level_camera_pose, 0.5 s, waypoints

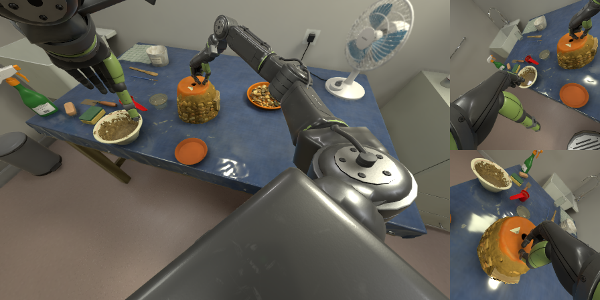R -101 393 629, 0 100 0, -97 0 23, 0, tips 16 38 121, 17 57 122, 7 44 68, -10 41 61, -21 40 55. L -209 206 270, 0 100 0, 60 0 -80, 96, tips 15 12 123, 21 -106 124, 4 -106 125, -13 -107 122, -28 -104 102. Camera 1355, 0 82 57, 100 0 0
R475598407500600500403500523000t500500500i500500500m500500500r500500500l500500500 L448552317500600500560500420096t500500500i500500500m500500500r500500500l500500500

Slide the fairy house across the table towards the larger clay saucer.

R475597407500600500403500523044t499466503i497537502m500500506r500499506l500499505
